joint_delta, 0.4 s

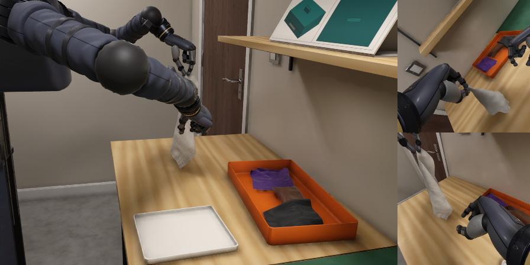R joints 72 52 -98 111 71 -22 52, 470 -57 192, -25 56 -79, 92 40 0, 12, tips 15 27 124, 15 66 126, 7 43 74, -10 40 66, -22 39 60. L joints 63 54 -56 128 54 -75 43, 501 146 337, 13 -6 -99, -90 42 -14, 0, tips 17 -40 123, 18 -53 124, 7 -45 63, -10 -43 56, -22 -42 51. Torso joints 803. Base. Camera 265 -1173 520, 20 94 -28, 98 -20 2

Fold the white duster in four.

R500500500500499500501500t500499500i500500500m500499499r500501500l500500500 L501528518457633584313501t500483493i501515494m500500500r500500500l500500500 B500500500
